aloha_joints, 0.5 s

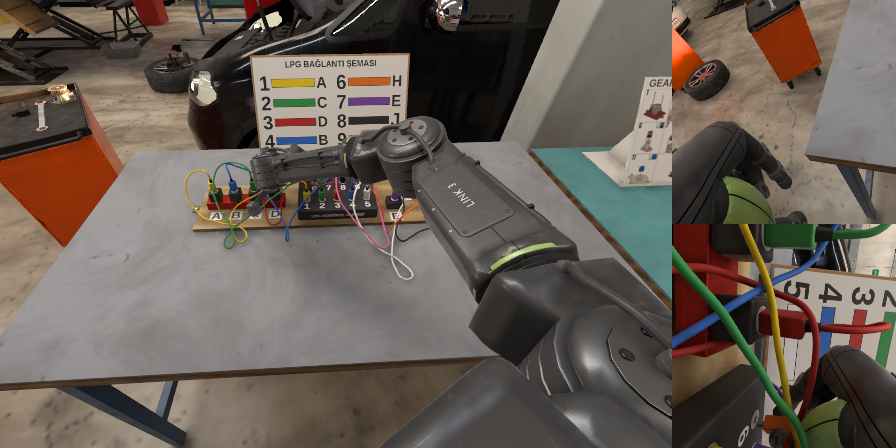R joints 87 25 -114 60 35 -70 43, 678 -344 892, 0 -78 -63, 100 -1 1, 0, tips 10 37 124, 16 58 126, 7 45 63, -10 43 55, -22 42 51. L joints 81 94 -67 127 78 -69 50, 401 364 1036, 3 -16 -99, -98 -18 0, 11, tips 15 -28 124, 15 -66 125, 6 -43 75, -10 -40 66, -22 -39 59. Torso joints 405. Base. Head -33 45. Camera 91 -42 1376, 59 -38 -71, -54 -84 0
[1.415, 1.633, -1.175, 2.222, 1.359, -1.197, 0.878, 0.12, 0.015, -0.028, 0.124, 0.015, -0.066, 0.125, 0.006, -0.043, 0.075, -0.010, -0.040, 0.066, -0.022, -0.039, 0.059, 1.514, 0.430, -1.989, 1.043, 0.617, -1.227, 0.748, 0.00, 0.010, 0.037, 0.124, 0.016, 0.058, 0.126, 0.007, 0.045, 0.063, -0.010, 0.043, 0.055, -0.022, 0.042, 0.051, 0.405, 0.000, 0.000, 0.000, -0.572, 0.790]

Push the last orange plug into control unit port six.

[1.415, 1.632, -1.176, 2.221, 1.358, -1.197, 0.878, 0.12, 0.015, -0.028, 0.124, 0.015, -0.066, 0.125, 0.006, -0.043, 0.075, -0.010, -0.040, 0.066, -0.021, -0.040, 0.059, 1.520, 0.431, -1.985, 1.045, 0.619, -1.231, 0.741, 0.00, 0.016, 0.052, 0.119, 0.019, 0.041, 0.120, 0.007, 0.045, 0.062, -0.010, 0.043, 0.056, -0.021, 0.042, 0.050, 0.405, 0.000, 0.000, 0.000, -0.571, 0.790]
